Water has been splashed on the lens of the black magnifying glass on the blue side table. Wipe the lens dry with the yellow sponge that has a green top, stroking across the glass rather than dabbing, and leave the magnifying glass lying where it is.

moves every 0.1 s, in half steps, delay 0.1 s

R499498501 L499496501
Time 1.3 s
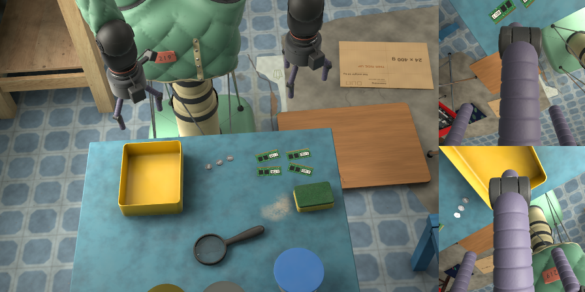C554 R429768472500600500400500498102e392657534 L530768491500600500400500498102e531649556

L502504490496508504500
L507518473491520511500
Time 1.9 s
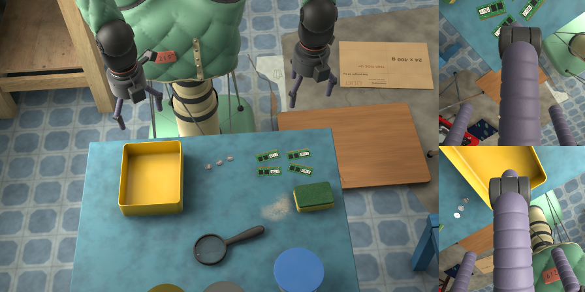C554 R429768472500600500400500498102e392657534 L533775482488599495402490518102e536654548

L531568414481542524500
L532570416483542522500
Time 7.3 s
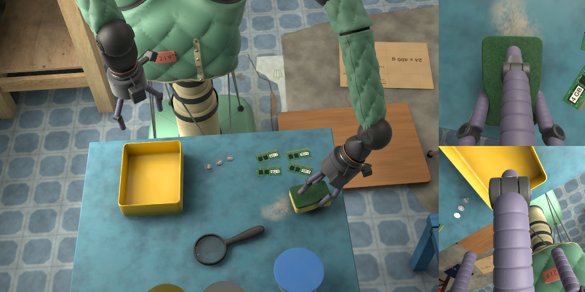C554 R429768472500600500400500498102e392657534 L533816439448585488437473573056e545709512

L396456451504464493500
L388466448503464494500
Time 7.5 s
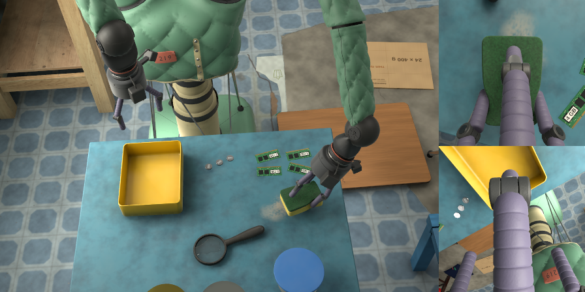C554 R429768472500600500400500498102e392657534 L525812435452586484430473566056e541704511

L382476448503464494500
L380482446503464494500
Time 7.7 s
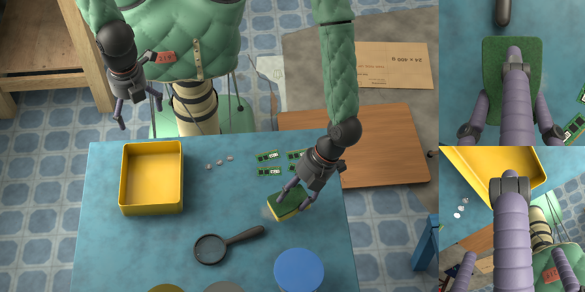C554 R429768472500600500400500498102e392657534 L516810430455587480424473559056e536701509

L379488448504464493500
L379492448504464493500
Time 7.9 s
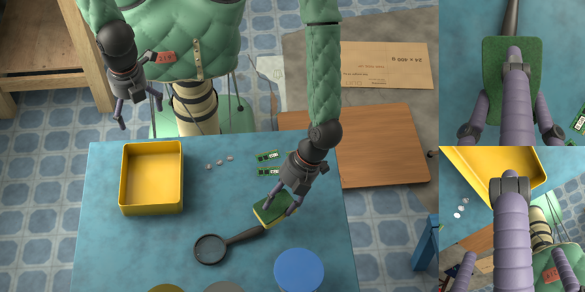C554 R429768472500600500400500498102e392657534 L507810426458588477418474550056e530699507

L379494448504464493500
L380498446502462493500
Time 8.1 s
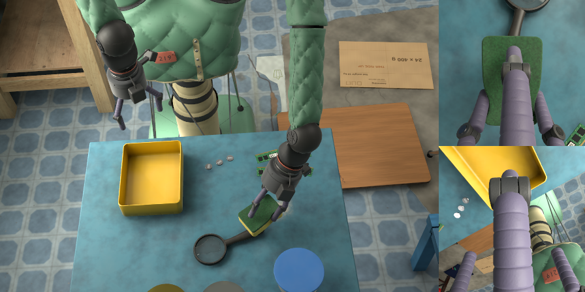C554 R429768472500600500400500498102e392657534 L498810422463589475413475542056e524699505

L380500446502462493500
L382506448502462493500
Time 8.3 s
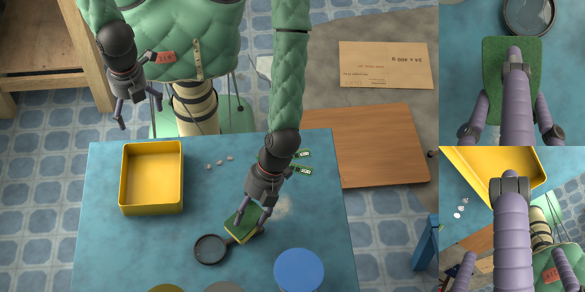C554 R428768472500600500400500498102e392657534 L488810417467590472408477532056e517699502

L386508449503464494500
R500496503 L400510458503464494500
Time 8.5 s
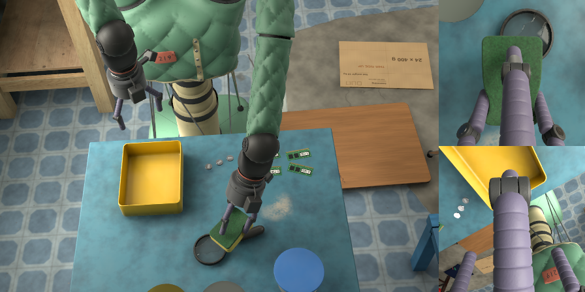C554 R428768472500600500400500498102e392657534 L479811413472591470405478523056e510701500

L420510466503466494500
L448506478501474496500
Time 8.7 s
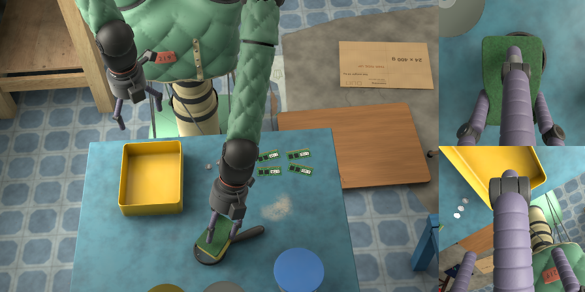C554 R428768472500600500400500498102e392657535 L472812410476592468403479514056e504704498

L473502490500484497500
hold
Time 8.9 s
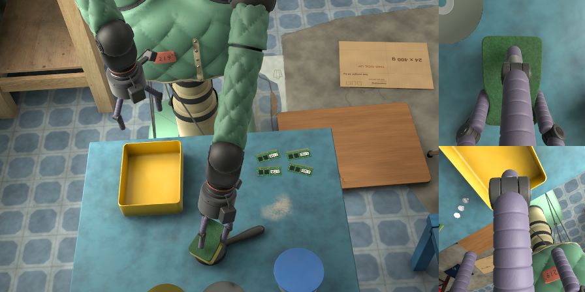C554 R428768472500600500400500498102e392657535 L469812408479592467402480508056e501705498

hold
hold
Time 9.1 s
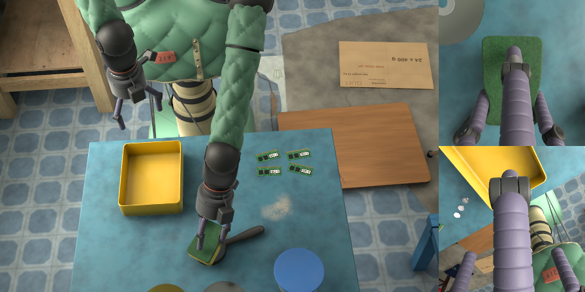C554 R428768472500600500400500498102e392657535 L469813408479592467402481507056e500705498

hold
hold
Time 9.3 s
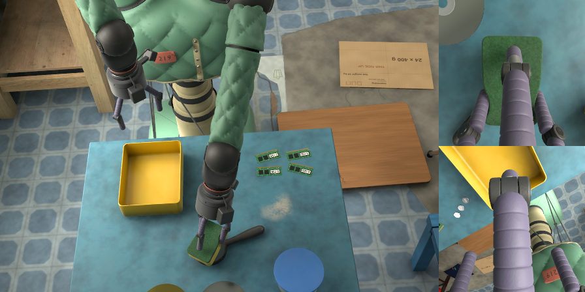C554 R428768472500600500400500498102e392657535 L469813408479592467402481507056e500705498

hold
L501498501
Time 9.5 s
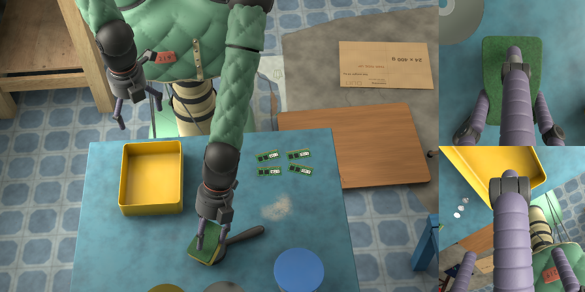C554 R428768472500600500400500498102e392657535 L469813408479592467402481507056e500705498

L503498503
hold
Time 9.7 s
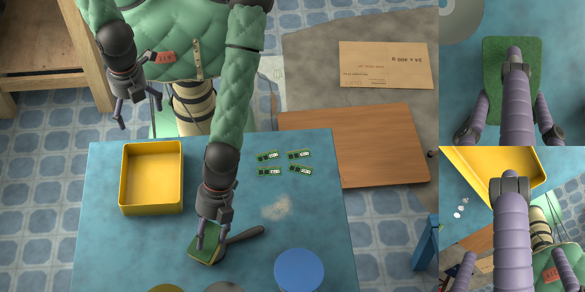C554 R428768472500600500400500498102e392657535 L469813408479592467402481507056e500706498

hold
hold
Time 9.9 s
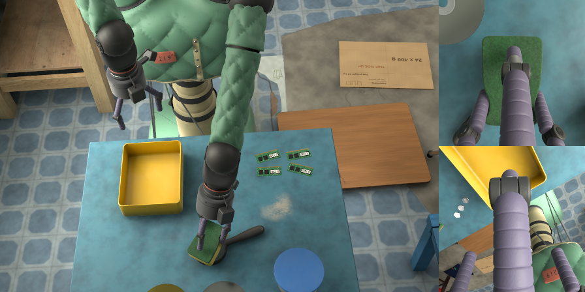C554 R428768472500600500400500498102e392657535 L469813408479592467402481507056e500705498

L496516504
L493532507
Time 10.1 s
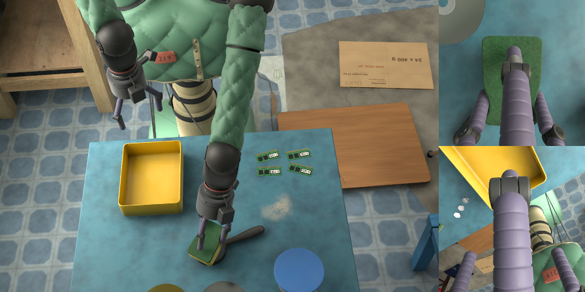C554 R428768472500600500400500498102e392657535 L469813408479592467402481507056e500706498

L493534518
L498520530
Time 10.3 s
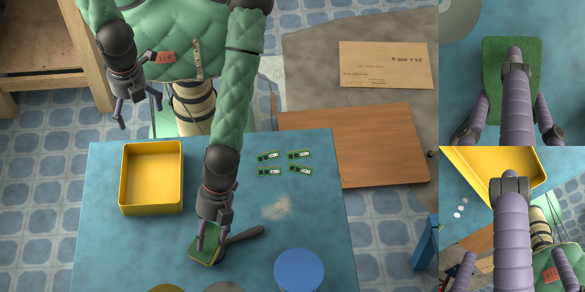C554 R428768472500600500400500498102e392657535 L468817409479592467402481507056e500708497

L508504545
L519498557
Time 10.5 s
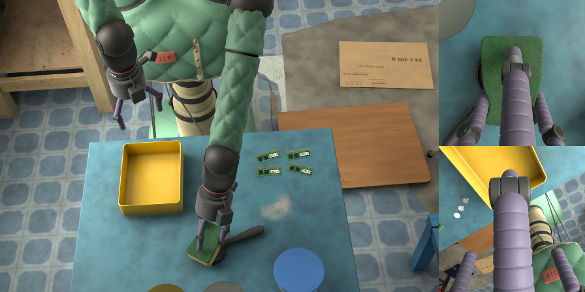C554 R428768472500600500400500498102e392657535 L468818411479592467402481507056e501706498

L530498560
L539498560
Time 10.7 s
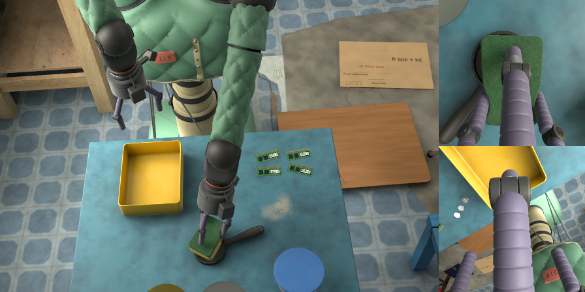C554 R428768472500600500400500498102e392657535 L470818416479592467402481507056e503703499

L543496553
L542492540
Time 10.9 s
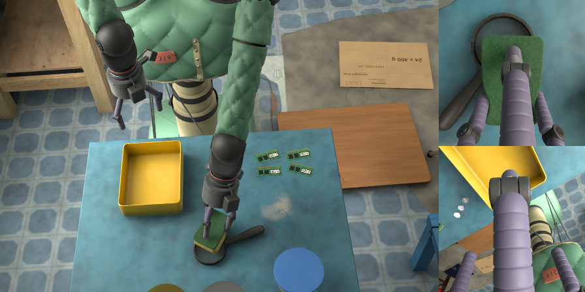C554 R428768472500600500400500498102e392657535 L474818420479592466402481507056e506700501

L522494512
L500496480
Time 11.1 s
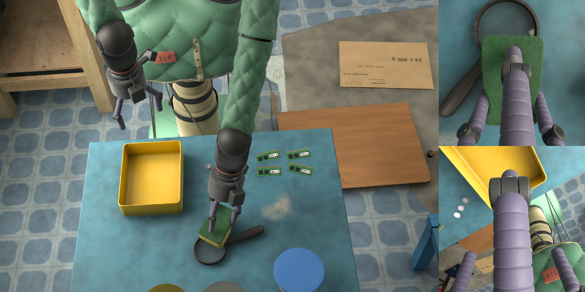C554 R429768472500600500400500498102e392657535 L477817423479592466402481507056e508699502

L475498449
R499498501 L461498429
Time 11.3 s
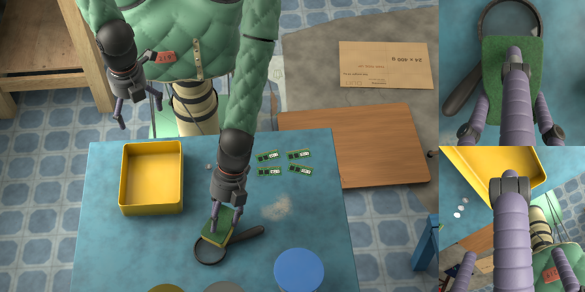C554 R429768472500600500400500498102e392657535 L476818419479592467402481507056e507701501

L461496426
L470496437
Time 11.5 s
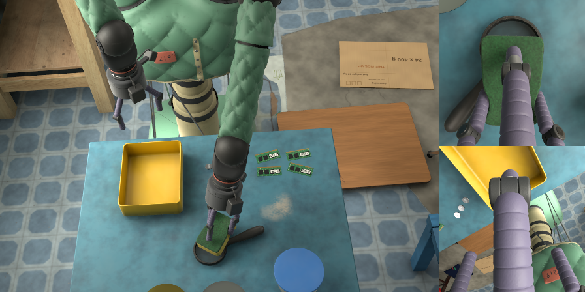C554 R428768472500600500400500498102e392657535 L472818413479592467402481507056e503705498

L489496463
L510498493
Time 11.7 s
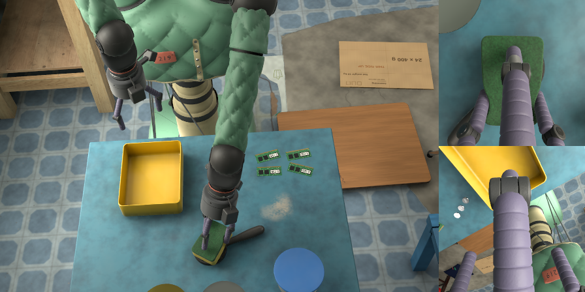C554 R428768472500600500400500498102e392657535 L471818409479592467402481507056e501709497

L528498520
L538498541
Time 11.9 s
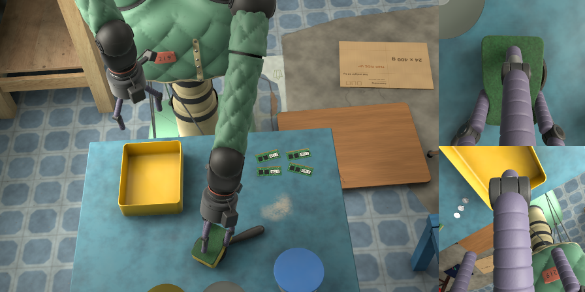C554 R428768472500600500400500498102e392657535 L472818409479592467402481507056e502708497

L539496554
L535496561
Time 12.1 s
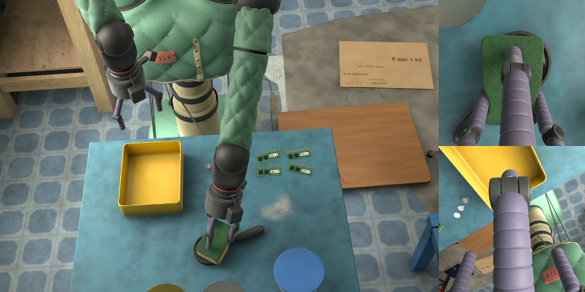C554 R428768472500600500400500498102e392657535 L475818413479592467402481507056e505705499

L529494561
L518494555
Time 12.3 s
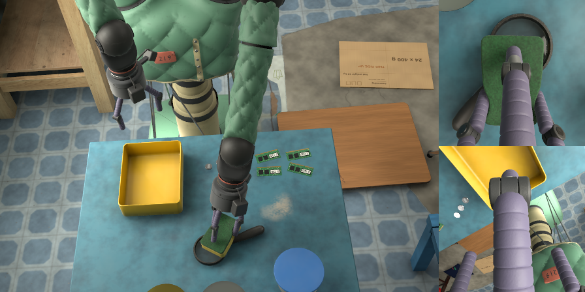C554 R428768472500600500400500498102e392657535 L478818418479592467402481507056e508702500

L497494528
L476498498
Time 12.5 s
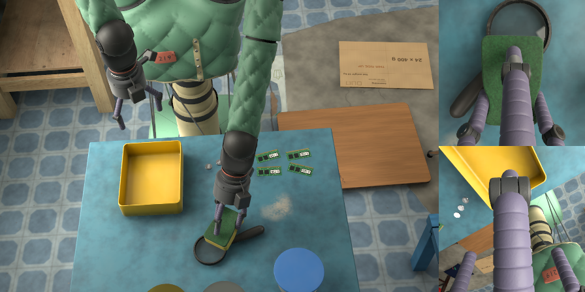C554 R428768472500600500400500498102e392657535 L479817421479592467402481507056e509699502

L460498458
L453498434
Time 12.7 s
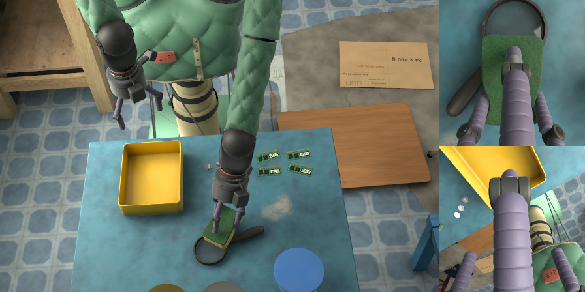C554 R428768472500600500400500498102e392657535 L476818419479592467402481507056e507701501

L453496429
L458496443
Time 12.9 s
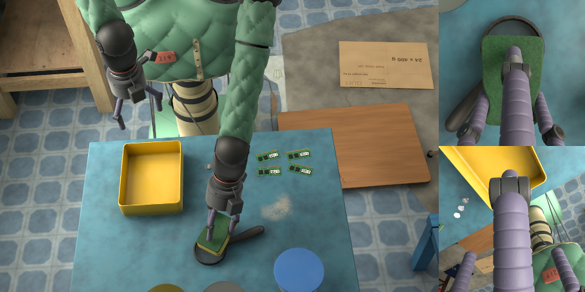C554 R428768472500600500400500498102e392657535 L472818413480592467402481507056e503705499

L472496474
L489496506
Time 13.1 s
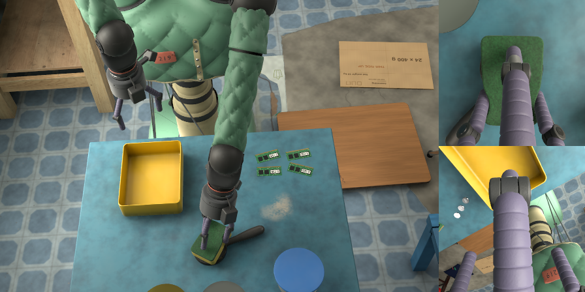C554 R428768472500600500400500498102e392657535 L469818409479592467402481507056e501708497

L508498534
L522498551
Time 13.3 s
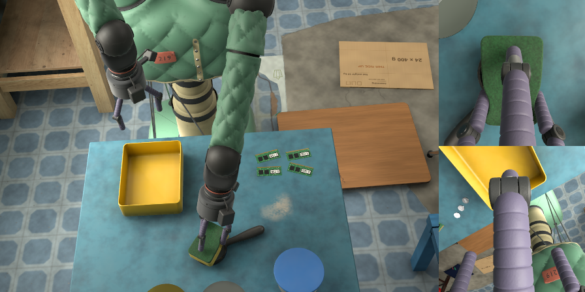C554 R428768472500600500400500498102e392657535 L469818411480592467402481507056e501707498

L533498557
L539496560e538462510
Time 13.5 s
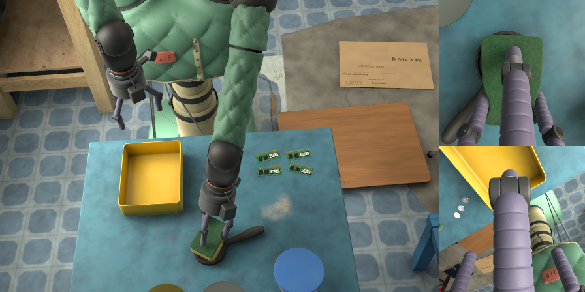C554 R428768472500600500400500498102e392657535 L472818415479592467402481507056e504704499

L543494559
L546490559
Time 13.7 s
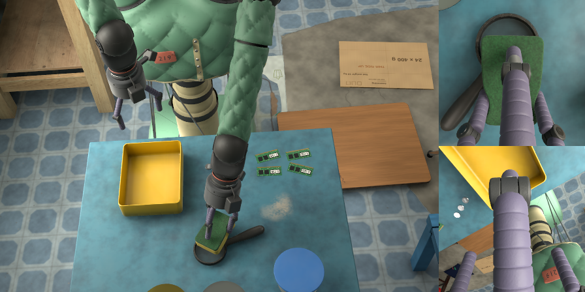C554 R428768472500600500400500498102e392656535 L475818420479592467402481507056e507700500

L553472554
L555456550
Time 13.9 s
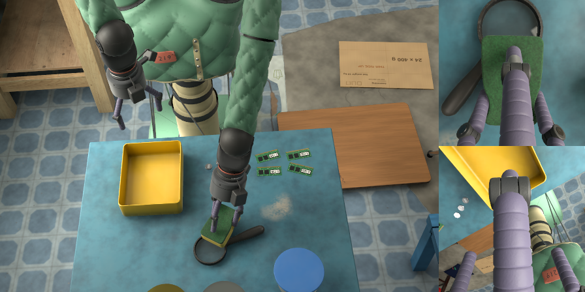C554 R428768472500600500400500498102e392656534 L479817424479592467402481507056e510697502

L541456536
L525472523
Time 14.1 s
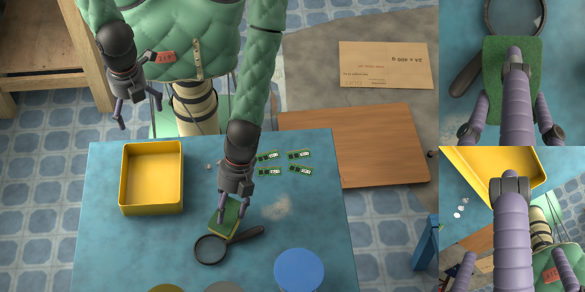C554 R428768472500600500400500498102e392656534 L483813427479592466402481507056e514692505

hold
L503494503
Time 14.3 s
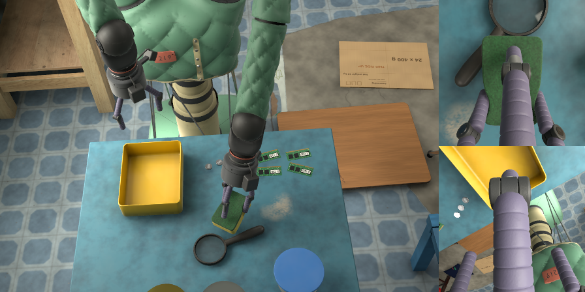C554 R428768472500600500400500498102e392656534 L484812429479592467402481507056e514691505

hold
hold
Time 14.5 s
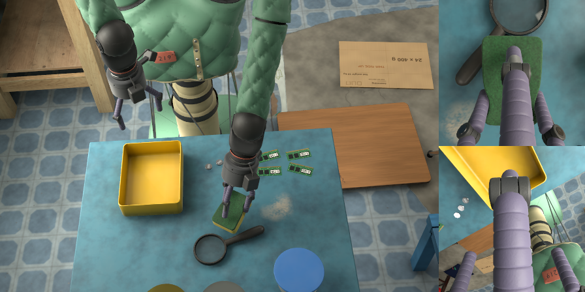C554 R428768472500600500400500498102e392656534 L484812429479592467402481507056e514691505

hold
hold
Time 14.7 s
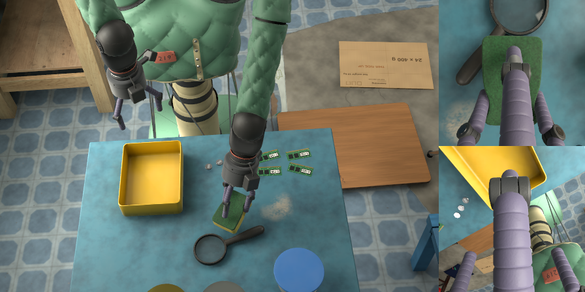C554 R428768472500600500400500498102e392656534 L484812429479592467402481507056e514691506

hold
L497496500
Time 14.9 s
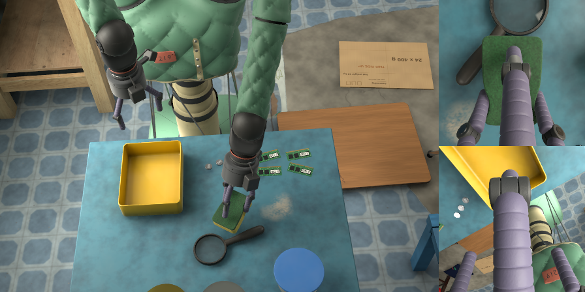C554 R428768472500600500400500498102e392656534 L484812428479592467402481507056e514691506

hold
hold
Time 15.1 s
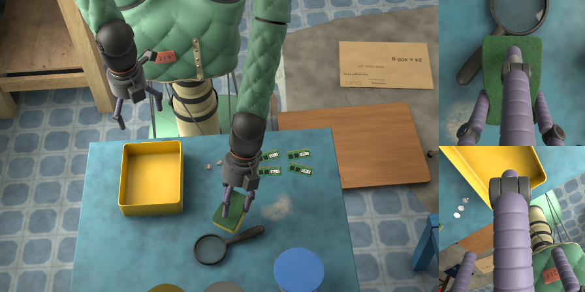C554 R428768472500600500400500498102e392656534 L484812428479592467402481507056e514691505

hold
hold
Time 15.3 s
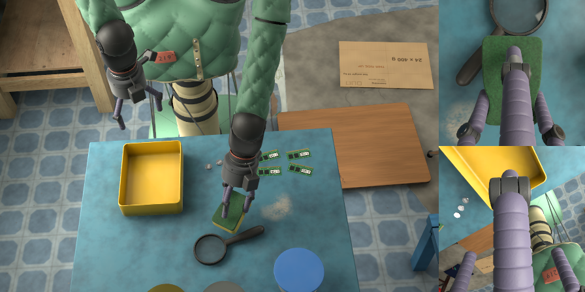C554 R428768472500600500400500498102e392656534 L484812428479592467402481507056e514691505

L518494507499512501500
L541490513499524504500
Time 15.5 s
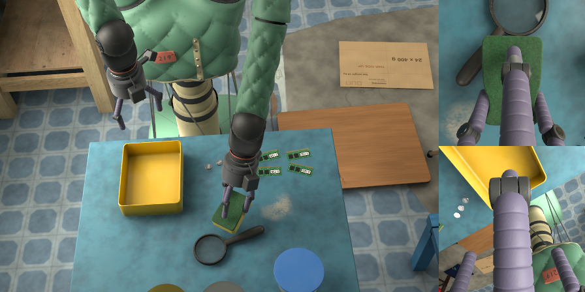C554 R428768472500600500400500498102e392656534 L484811428479592467402481508056e515691505

L568488518496536507500
L587486521494540508500
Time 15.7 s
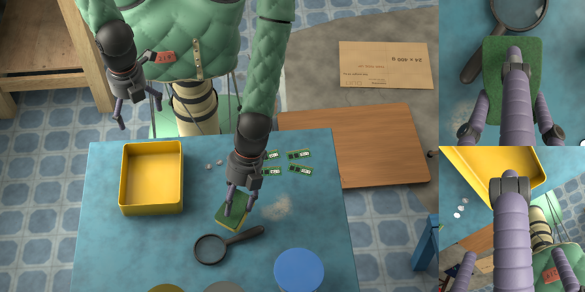C554 R428768472500600500400500498102e392656534 L489811430475592469404479516056e519690506

L603488525494542508500
L616490527494544508500
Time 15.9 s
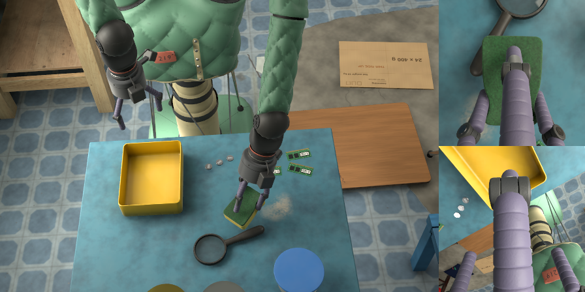C554 R429768472500600500400500498102e392656534 L496810431470591470406477527056e525690508

L624494530494546508500
L628498531493546510500
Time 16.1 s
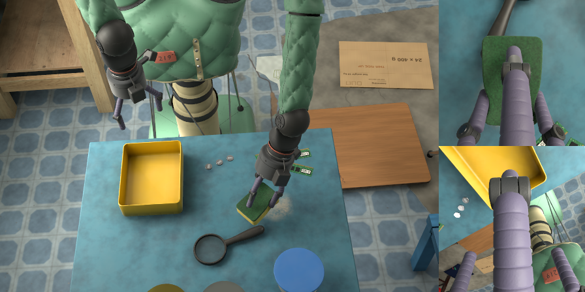C554 R428768472500600500400500498102e392656534 L506810434464589473411476538056e531691510

L630504533493548510500
L628514531493548510500
